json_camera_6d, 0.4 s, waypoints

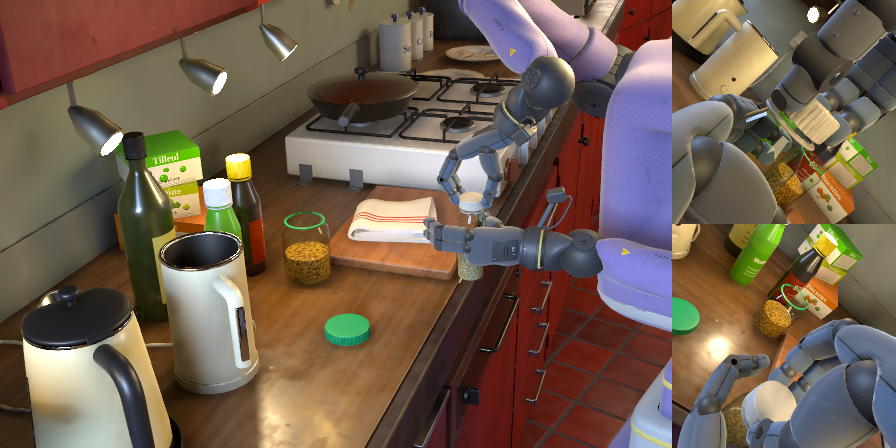R 204 -42 1202, 5 91 42, -87 -16 46, 28, tips 22 18 106, 26 62 106, 7 62 106. L 180 -3 1254, -57 -33 75, 82 -28 50, 81, tips 19 16 102, 26 -81 107, 7 -81 107. Camera 666, -5 -91 -42
{"right": {"position": [0.204, -0.042, 1.202], "rotation": [-0.488, 0.388, -0.782, -0.871, -0.162, 0.463], "gripper": 0.028, "thumb": [0.022, 0.018, 0.106], "index": [0.026, 0.062, 0.106], "middle": [0.007, 0.062, 0.106]}, "left": {"position": [0.180, -0.003, 1.254], "rotation": [-0.044, -0.902, -0.429, 0.823, -0.276, 0.497], "gripper": 0.081, "thumb": [0.019, 0.016, 0.102], "index": [0.026, -0.081, 0.107], "middle": [0.007, -0.081, 0.107]}}

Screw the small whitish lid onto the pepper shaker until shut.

{"right": {"position": [0.189, -0.050, 1.220], "rotation": [-0.472, 0.391, -0.790, -0.880, -0.154, 0.450], "gripper": 0.013, "thumb": [0.025, 0.056, 0.089], "index": [0.026, 0.034, 0.094], "middle": [0.007, 0.046, 0.101]}, "left": {"position": [0.180, -0.003, 1.255], "rotation": [-0.044, -0.903, -0.428, 0.823, -0.276, 0.497], "gripper": 0.072, "thumb": [0.017, 0.006, 0.106], "index": [0.026, -0.081, 0.107], "middle": [0.007, -0.082, 0.106]}}
